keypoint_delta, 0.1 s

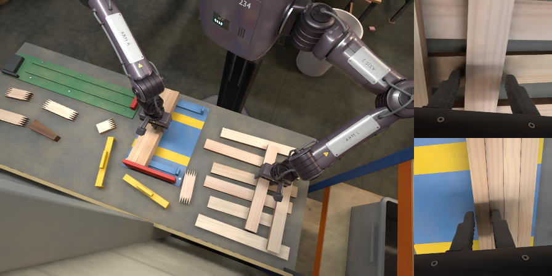R -141 856 391, 1 100 1, -95 0 33, 22. L 290 896 193, -11 99 4, -93 -12 34, 59. Base. Camera 933, 6 92 38, 100 -6 0

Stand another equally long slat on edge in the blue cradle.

R500500500510499496489500503 L501500500536505486462495513 B500500500
